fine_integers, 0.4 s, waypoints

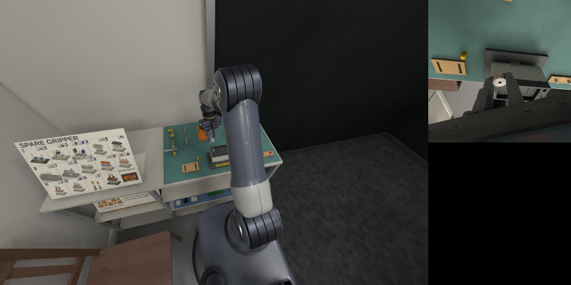R 500 43 135, -31 -3 -95, 37 -92 -10, 23. Base. Head -13 52. Camera 15 151 732, 60 -15 -79, -23 -97 1
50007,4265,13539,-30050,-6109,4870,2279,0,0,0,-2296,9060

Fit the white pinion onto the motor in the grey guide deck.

44526,-323,13872,-30556,-321,6856,0,9,17,-2,-2295,9060
